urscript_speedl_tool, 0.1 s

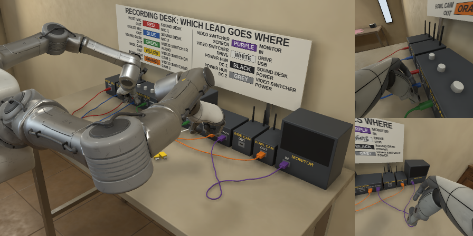R 84 517 925, -5 91 42, 99 0 12, 10, tips 17 32 122, 18 69 124, 7 47 80, -11 43 71. L -204 710 1554, 34 90 27, 75 -9 -65, 0, tips 18 -39 122, 19 -61 123, 7 -49 68, -11 -46 60. Base. Camera 1609, 0 45 89, 100 0 0

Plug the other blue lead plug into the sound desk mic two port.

speedl(in_tool([0.000, 0.000, 0.000, 0.00, 0.00, 0.00]), a=5) # right
rq_move(231) # right
set_thumb([0.000, 0.000, 0.000]) # right
set_index([0.000, 0.000, 0.000]) # right
set_middle([0.000, 0.000, 0.000]) # right
set_ring([0.000, 0.000, 0.000]) # right
speedl(in_tool([0.015, 0.003, 0.007, 0.00, 0.00, 0.00]), a=5) # left
rq_move(255) # left
set_thumb([0.000, -0.021, -0.010]) # left
set_index([0.001, 0.020, -0.010]) # left
set_middle([0.000, 0.000, 0.000]) # left
set_ring([0.000, 0.000, 0.000]) # left
set_base([0.000, 0.000, 0.00])
